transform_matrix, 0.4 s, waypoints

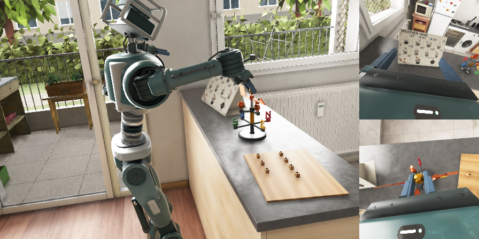R 546 -63 234, 57 6 -82, 10 -99 0, 23. L 275 555 371, 95 -7 -29, -7 -100 0, 110. Base. Camera -75 -1347 612, 19 92 -33, 97 -23 -9
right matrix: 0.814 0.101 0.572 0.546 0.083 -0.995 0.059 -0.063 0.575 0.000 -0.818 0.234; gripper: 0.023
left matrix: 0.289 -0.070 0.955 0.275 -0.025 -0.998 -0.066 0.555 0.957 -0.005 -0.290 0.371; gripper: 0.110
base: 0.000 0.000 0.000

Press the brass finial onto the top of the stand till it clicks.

right matrix: 0.814 0.101 0.572 0.546 0.083 -0.995 0.058 -0.063 0.575 0.000 -0.818 0.218; gripper: 0.000
